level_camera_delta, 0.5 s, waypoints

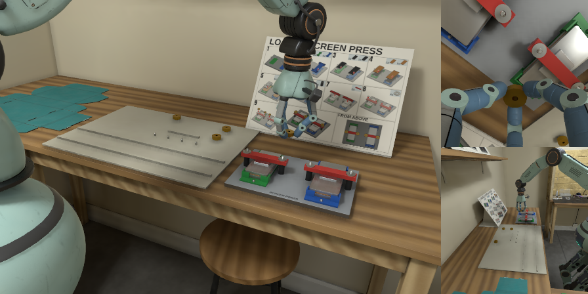R 172 324 790, 0 100 1, -98 0 21, 21, tips 0 -18 146, 17 10 146, -16 9 146. Base. Camera 424, 1 42 91, 100 -3 0

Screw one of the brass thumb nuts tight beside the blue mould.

R585500416500484499486t500510496i487493493m512491493 B500500500
